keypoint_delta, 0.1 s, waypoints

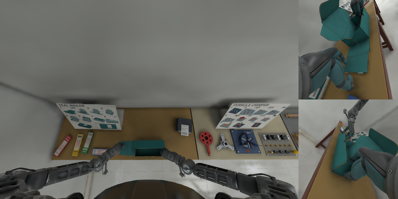R 114 900 -87, -17 92 36, -94 -26 22, 0, tips 13 34 124, 19 52 124, 6 46 61, -10 43 56. L -244 924 -64, 1 97 25, -82 15 -56, 26, tips 16 -19 107, 16 -75 108, 6 -43 75, -10 -40 66. Base. Head 0 69. Camera 1695, 0 93 36, 100 0 0

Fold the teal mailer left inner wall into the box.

R498515499500500498508503497t505522491i501486493m500499502r500500500 L501513501497502495504501500t500500500i500500500m500500500r500500500 B500500500 E501501
